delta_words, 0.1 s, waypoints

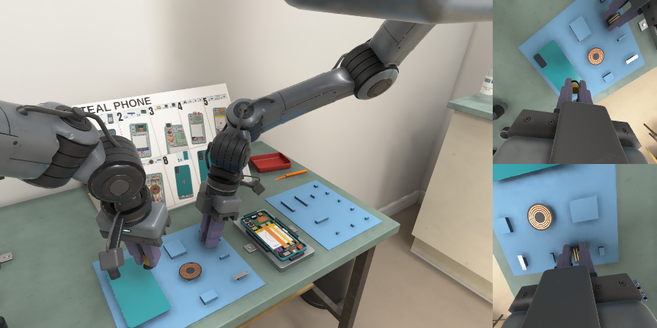R -64 500 576, -21 97 -15, -57 0 82, 17. L -155 420 437, 5 97 25, 98 0 -18, 14. Base. Camera 521, 2 47 88, 100 -4 0

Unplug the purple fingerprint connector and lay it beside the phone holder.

R right 2 up 6 tipaway 0 L up 1 tipaway 0 close 14 B500500500
